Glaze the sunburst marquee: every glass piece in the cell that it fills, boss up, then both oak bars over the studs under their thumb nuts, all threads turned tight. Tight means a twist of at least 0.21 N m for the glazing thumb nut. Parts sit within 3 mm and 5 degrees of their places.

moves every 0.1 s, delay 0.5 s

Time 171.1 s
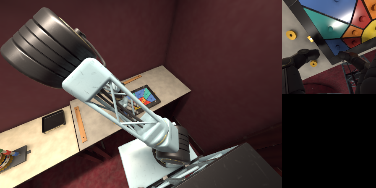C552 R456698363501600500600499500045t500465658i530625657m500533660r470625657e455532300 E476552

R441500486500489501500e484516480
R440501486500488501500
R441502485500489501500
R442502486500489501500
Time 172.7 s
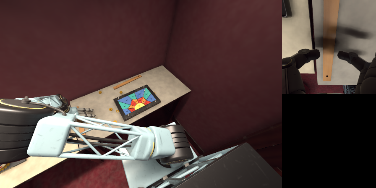C552 R373705342502600502586497551043t500465658i530625657m500532660r470625657e429560276 E476552

R499513503
R499516502
R500515501
R501511501
R500508501
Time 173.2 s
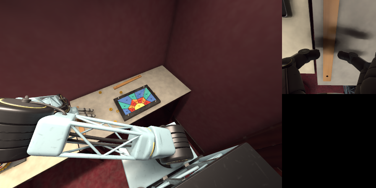C552 R373705343502600502586498551043t500465658i530625657m500532660r470625657e429561276 E476552

R500505500
hold
R501501499
hold
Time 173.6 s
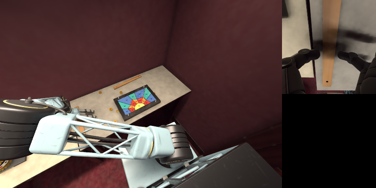C552 R373712343502600501586498551043t500465658i530625657m500532660r470625657e427564278 E476552

hold
hold
Rt500505500m500497500
Rt500506500m500495500
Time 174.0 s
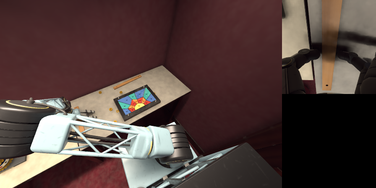C552 R373714343502600502586498551043t500465658i530625657m500532660r470625657e426565278 E476552

Rt500506500
Rt500504500m500495500
Rt500503500m500495500
Rt500503500m500495500
Rt500501499i500499501m500496498r500499501
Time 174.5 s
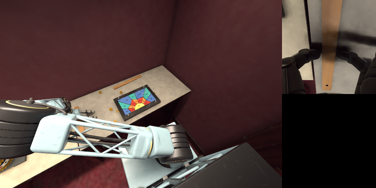C552 R373714343502600501586498551039t500468658i530625657m500530660r470625657e426565278 E476552

Ri500496503m500496498r500496503
Rt500503498i500495504m500494497r500495504
Ri500495504m500495499r500495504
Ri500496503r500496503
Ri500497503r500497503
hold
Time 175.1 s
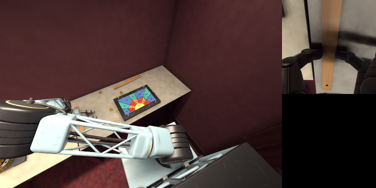C552 R373714343502600501586498551031t500471658i530624657m500526660r470624657e426565278 E476552

Ri500508493r500508493
hold
hold
hold
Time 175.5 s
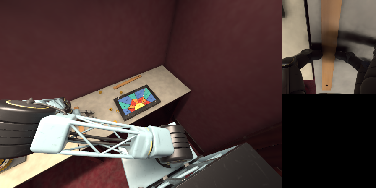C552 R373714343502600502586498551030t500472657i530618662m500525660r470618662e426565278 E476552

hold
hold
hold
hold
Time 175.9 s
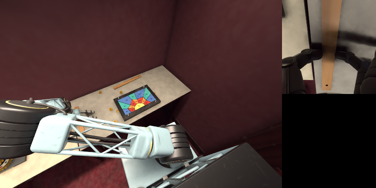C552 R373714343502600502586498551030t500472657i530625656m500525660r470625656e426565278 E476552

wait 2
R506491502500498500500
R515481504500495500500
R531474507500490501500
R544474510500485500500e526462510
R552477513500482500500e528462514
R555480513500481500500
R557483513500481499500
